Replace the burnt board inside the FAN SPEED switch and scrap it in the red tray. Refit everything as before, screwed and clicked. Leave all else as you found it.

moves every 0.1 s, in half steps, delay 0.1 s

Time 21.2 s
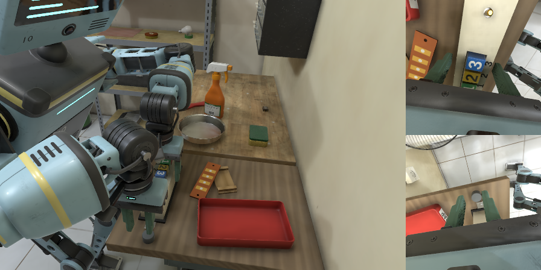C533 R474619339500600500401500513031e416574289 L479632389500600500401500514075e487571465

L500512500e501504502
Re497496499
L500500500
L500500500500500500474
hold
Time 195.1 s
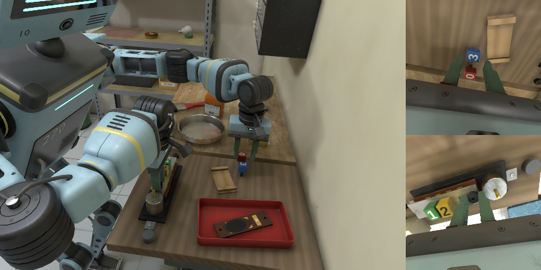C533 R478626380500600500459500409020e443582311 L539624408500600500401500514039e487573464

R500500500500610500500e501496502
R500500500499610498500
R500500500497608499500
R500500500500608500500
R500500500500608500500e500496500
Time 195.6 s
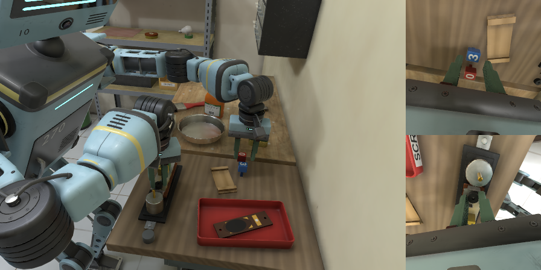C533 R478626380500600500402500478020e443581311 L539624408500600500401500514039e487574464

R500500500500608500500
R500500500500608500500
R500500500500608500500e501496502
R500500500500608500500
R500500500500608500500
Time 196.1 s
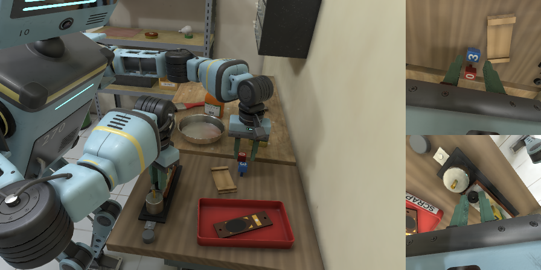C533 R478626380500600500438500579020e443581311 L539624408500600500401500514039e487574464

R500500500500608500500
R500500500497610499500e500494500
R500500500497610499500
R500500500500608500500
R500500500500608500500e499496498
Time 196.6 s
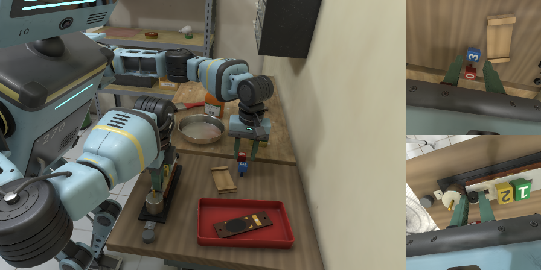C533 R478626380500600500536500593020e443581311 L539624408500600500401500514039e486573464

R500500500500608500500
R500500500499608498500
R500500500499608498500
R500500500500608500500e501494502
R500500500500584500500
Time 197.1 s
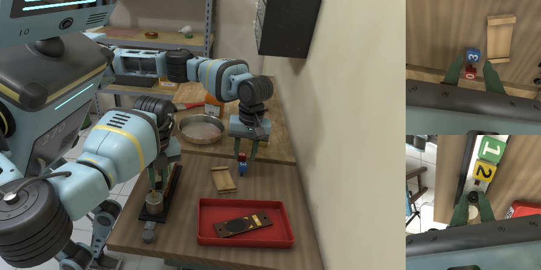C533 R478626380500600500596500528020e443580311 L539624408500600500401500514039e487574464

R500500500500540500500
R500500500500510500500
hold
hold
R500500500500500500510
R500500500500500500509
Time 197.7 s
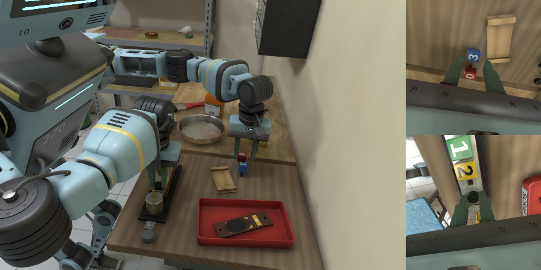C533 R478626380500600500599500490020e443580311 L539624408500600500401500514039e487574464

hold
hold
R500500500500476500500
R500500500500432500500
R500500500500402500500
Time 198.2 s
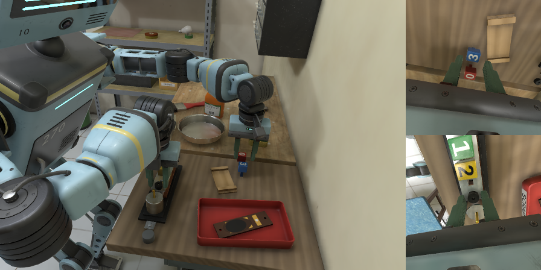C533 R478626380500600500600500504029e443580311 L539624408500600500401500514039e487574464

R500500500500392500500e500498500
R500502500501392502500
R500500500501392502500
R500500500500392500500
R500500500500392500500e500498500
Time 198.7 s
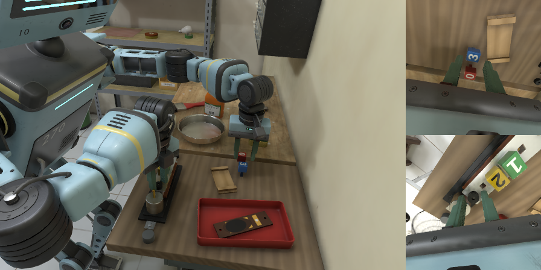C533 R478626380500600500549500587029e443581311 L539624408500600500401500514039e487574464

R500500500500392500500
R500500500500392500500
R500502500501392502500e500500500
R500500500501392502500
R500498500500392500500
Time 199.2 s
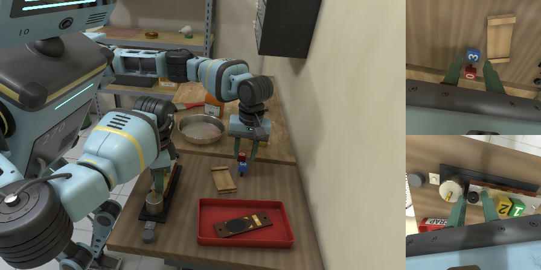C533 R478627380500600500451500587029e443581311 L539624408500600500401500514039e486573464

R500500500500390500500
R500500500500390500500e500498500
R500500500500392500500
R500500500500392500500
R500500500501392502500
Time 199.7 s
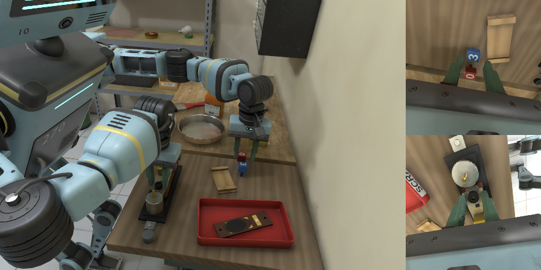C533 R478627380500600500400500503029e443582311 L539624408500600500401500514039e486573464

R500500500503392501500e500498500
R500500500502392499500
R500500500500392500500
R500500500500392500500
R500500500500392500500e500498500
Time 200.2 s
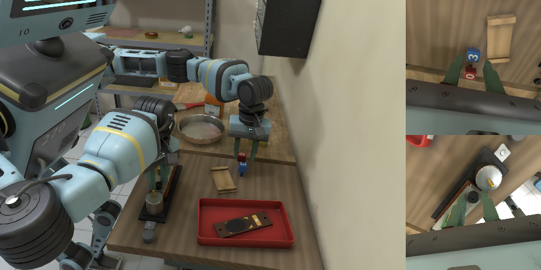C533 R478627380500600500446500416029e443582311 L539624408500600500401500514039e486573464

R500500500500392500500
R500500500501392502500
R500500500501392502500e500498500
R500500500502392499500
R500500500502392499500
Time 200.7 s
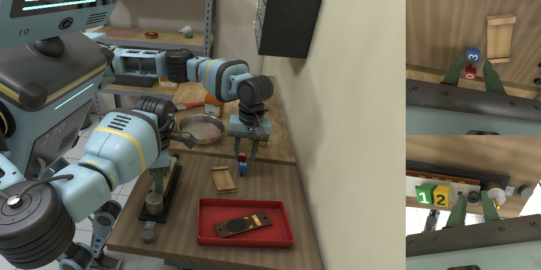C533 R478627380500600500544500410029e443582311 L539624408500600500401500514039e486573464

R500500500500416500500
R500500500500460500500
R500500500500490500500
hold
R500500500500500500487
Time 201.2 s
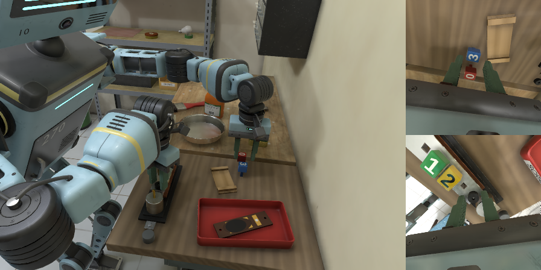C533 R478626380501600500581499441029e443583311 L539624408500600500401500514039e486573464

hold
hold
hold
R500500500500524500500
R500500500500568500500e500494500
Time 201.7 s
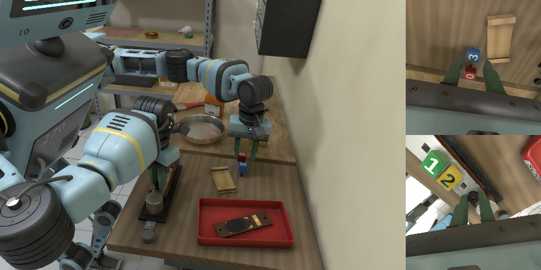C533 R478626380501600500580500439020e443583311 L539624408500600500401500514039e486573464

R500500500500598500500
R500500500500608500500
R500500500500608500500e501498502
R500500500498608501500
R500500500498608501500
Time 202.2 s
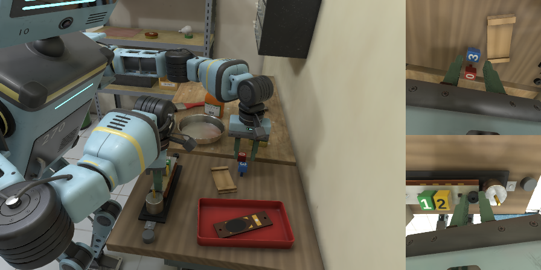C533 R478626380500600500489500401020e443582311 L539624408500600500401500514039e486573464

R500500500499608498500e500496500
R500500500499610498500
R500500500500610500500
R500500500500608500500e500498500
R500500500498608501500
